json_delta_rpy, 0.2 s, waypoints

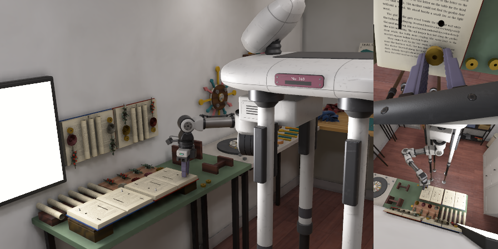R 627 -61 87, 6 3 -100, 39 -92 0, 23. Base. Camera -456 1153 723, 64 -73 -25, -76 -65 -5

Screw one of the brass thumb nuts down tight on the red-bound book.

{"arm": {"position": {"x": -0.1, "y": 2.4, "z": -1.0}, "rotation": {"roll": 0.0, "pitch": 0.0, "yaw": -30.5}, "grip": 0.00}, "base": {"forward": -0.1, "left": -0.1, "turn_left": 0.0}}
